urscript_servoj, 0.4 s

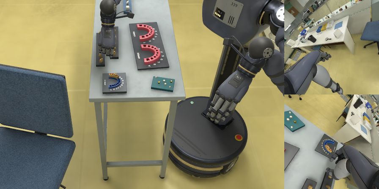R joints 46 73 -55 106 85 -60 -18, 476 -343 102, -11 -13 -99, 70 70 -17, 11, tips 15 28 124, 15 65 126, 7 43 74, -10 40 66, -21 40 59. L joints 60 48 -24 112 56 -108 34, 534 298 334, 0 0 -100, -100 0 0, 96, tips 15 12 123, 21 -106 124, 4 -106 125, -13 -107 122, -28 -104 102. Torso joints 746. Base. Camera 1223 611 1178, -47 -46 -75, -73 69 3
servoj([0.7996, 1.2792, -0.9538, 1.8484, 1.4775, -1.0436, -0.3212]) # right
rq_move(225) # right
set_thumb([0.015, 0.028, 0.124]) # right
set_index([0.015, 0.065, 0.126]) # right
set_middle([0.007, 0.043, 0.074]) # right
set_ring([-0.010, 0.040, 0.066]) # right
set_little([-0.021, 0.040, 0.059]) # right
servoj([1.0401, 0.8445, -0.4155, 1.9624, 0.9708, -1.8774, 0.5947]) # left
rq_move(0) # left
set_thumb([0.015, 0.012, 0.123]) # left
set_index([0.021, -0.106, 0.124]) # left
set_middle([0.004, -0.106, 0.125]) # left
set_ring([-0.013, -0.107, 0.122]) # left
set_little([-0.028, -0.104, 0.102]) # left
set_torso([0.746])
set_base([0.000, 0.000, 0.0000])

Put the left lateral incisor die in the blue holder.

servoj([0.7658, 1.4049, -0.9288, 1.6873, 1.7639, -1.2532, -1.1084]) # right
set_middle([0.007, 0.043, 0.075]) # right
set_ring([-0.010, 0.040, 0.065]) # right
set_little([-0.022, 0.040, 0.059]) # right
servoj([1.0405, 0.8445, -0.4157, 1.9632, 0.9708, -1.8783, 0.5952]) # left
set_base([0.000, 0.000, -0.0002])
